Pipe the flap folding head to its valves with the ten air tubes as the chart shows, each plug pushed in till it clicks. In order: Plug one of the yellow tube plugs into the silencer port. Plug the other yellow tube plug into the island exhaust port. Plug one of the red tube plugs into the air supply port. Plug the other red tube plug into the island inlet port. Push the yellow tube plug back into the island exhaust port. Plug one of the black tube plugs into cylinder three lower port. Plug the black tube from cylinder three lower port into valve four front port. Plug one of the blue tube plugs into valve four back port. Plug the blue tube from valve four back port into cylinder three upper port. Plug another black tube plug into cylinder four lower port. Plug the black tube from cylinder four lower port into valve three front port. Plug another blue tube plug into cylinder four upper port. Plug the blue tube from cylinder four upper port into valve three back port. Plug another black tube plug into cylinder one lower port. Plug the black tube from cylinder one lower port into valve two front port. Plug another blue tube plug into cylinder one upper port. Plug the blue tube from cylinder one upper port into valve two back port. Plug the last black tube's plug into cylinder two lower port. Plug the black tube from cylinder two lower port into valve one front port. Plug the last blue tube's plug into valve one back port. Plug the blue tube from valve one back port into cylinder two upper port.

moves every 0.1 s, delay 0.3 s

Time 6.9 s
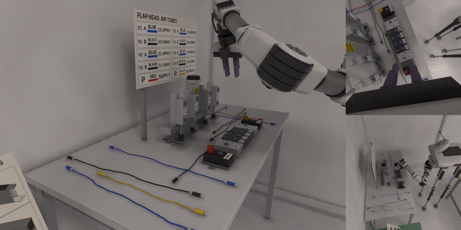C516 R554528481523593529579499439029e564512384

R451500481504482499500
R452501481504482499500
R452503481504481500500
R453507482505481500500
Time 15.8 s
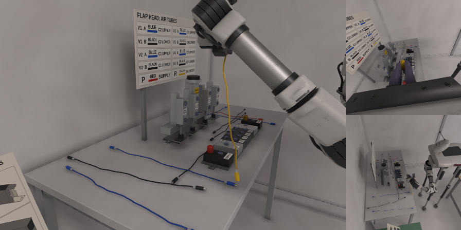C516 R544503438536535587592500462011e585542356

R531499545500503500500e491498508
R531499545501503500500e489497510
R531499545501503500500e487494512
R531499545500503499500e485491514
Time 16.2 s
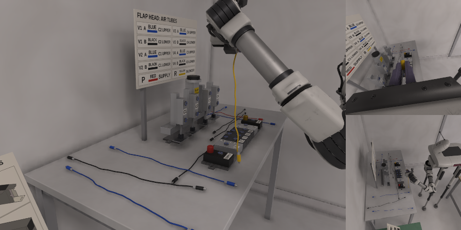C516 R555503454540535585591500458011e583542358

R531499545500503499500e485489514
R531499545500503500500
R531498545501503500500
R531499545501502500500
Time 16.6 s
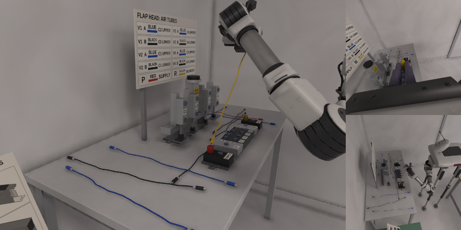C516 R571502476544535583588500453011e576538364

R531499545500502500500
R531499546500503500500
R531498546501503500500e482476532
R530499546501503500500e484474533
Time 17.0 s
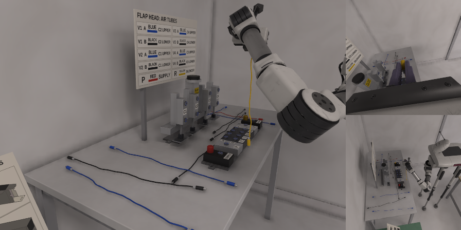C516 R584502495548534581586500449011e568531374

R530499545500503500500e485473537
R530499545500502500500
R530499546500502500500
R531498546501503500500
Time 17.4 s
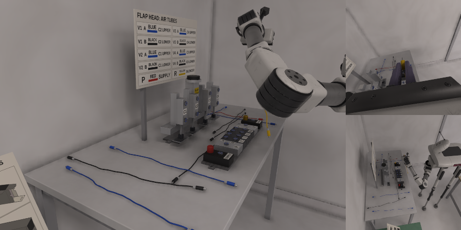C516 R598502515552534578583500444011e560520390

R531498546501503500500
R530499546500502500500
R530499546500502500500
R530499546501502500500
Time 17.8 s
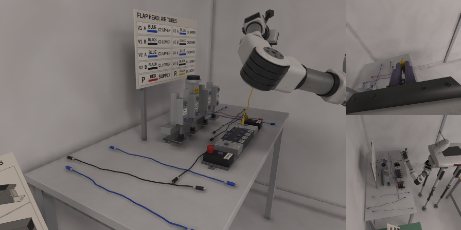C516 R610501532555534576581500441011e557512404

R530499546501502500500
R530499546500502501500
R528499543500503501500
R526499540500503500500
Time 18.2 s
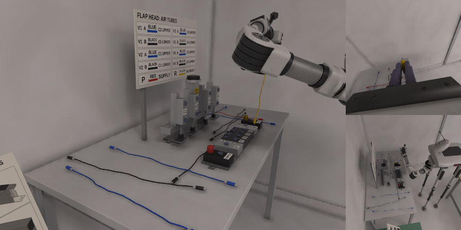C516 R625501553559534573578500437011e557501431

R521501537
R517503532501501500500
R509503519
R502501507
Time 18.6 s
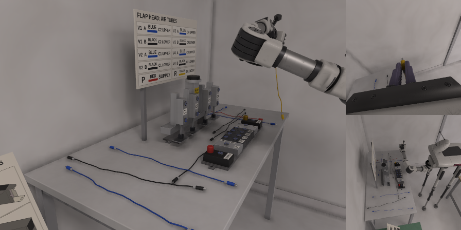C516 R638501571562535570575500434011e563498452

hold
hold
R503507512498500501500
R506514524497500502500
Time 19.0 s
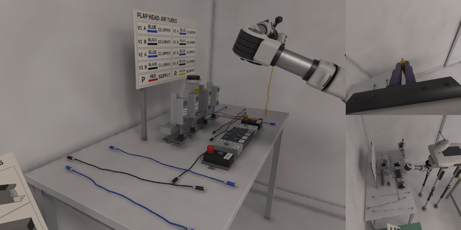C516 R641502578563534570574500433011e564499457

R506521531496500504500
R503525533496499504500
R503527535496499504500
R503529537495500505500
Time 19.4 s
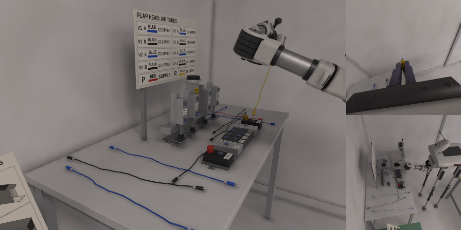C516 R643506584562537569574500433011e568499465

R503531538495500505500
R503531538495499504500
R503530537495499504500
R503529537495500505500
